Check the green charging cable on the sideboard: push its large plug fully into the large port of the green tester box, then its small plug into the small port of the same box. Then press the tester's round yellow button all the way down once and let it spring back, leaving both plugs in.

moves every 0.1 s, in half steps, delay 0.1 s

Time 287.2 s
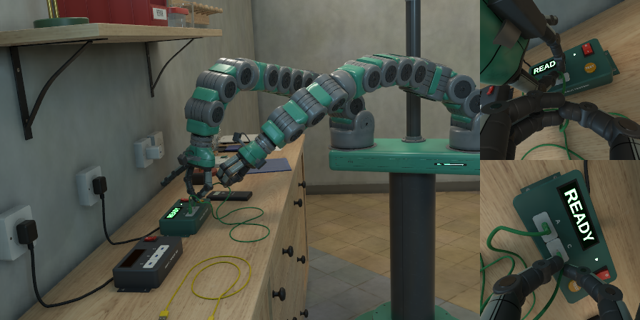C513 R463598591480598503417481553043t500496643i512604627m488508646e515523639 L482590592422562493530547583000t500507630i512497630m488498632e588528629

hold
R497504497
R499504496t500504498m500495498
R499504496t500505497m500493497
hold
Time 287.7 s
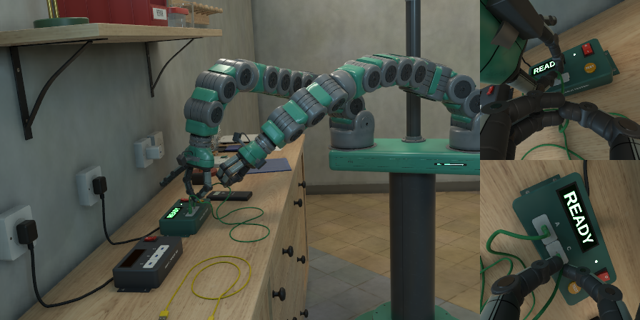C513 R463598590480598503417481553044t500495643i512604627m488507645e514524639 L482590592422562493530547583000t500507630i512497630m488498632e588528629

Rt500506497
Rt500508496
hold
hold
R501504502
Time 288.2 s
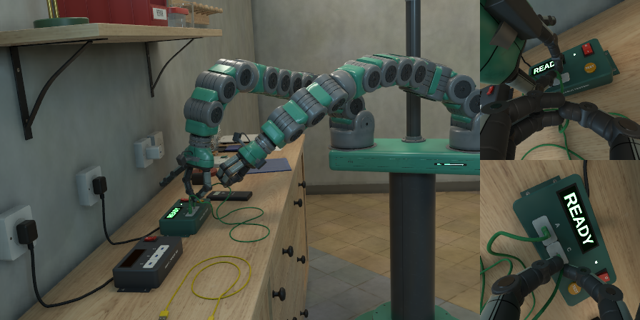C513 R463598590479598503417481553043t500496642i512604627m488508645e514525638 L482590592422562493530547583000t500507630i512497630m488498632e588528629

R501502502
R501500502
hold
R501500504t500503498m500495499
hold
